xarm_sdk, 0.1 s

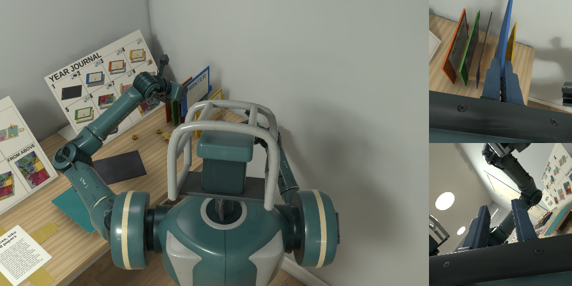R 483 0 176, -23 84 49, 49 54 -69, 30. L 612 118 219, 68 -45 -58, -56 -83 0, 4. Base. Camera -556 30 1071, 73 -1 -68, -1 -100 0
right.set_servo_cartesian([483.0, -0.4, 175.8, -54.6, -32.1, -5.5])
right.set_gripper_position(234)
left.set_servo_cartesian([612.0, 117.8, 218.6, -179.9, -54.6, -34.0])
left.set_gripper_position(28)
base.move(0.0, 0.0, 0.0)

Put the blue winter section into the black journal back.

right.set_servo_cartesian([482.9, -0.4, 175.8, -54.6, -32.1, -5.5])
left.set_servo_cartesian([584.9, 135.5, 263.0, -186.6, -51.8, -30.1])
left.set_gripper_position(2)
base.move(-0.2, -0.1, 0.0)
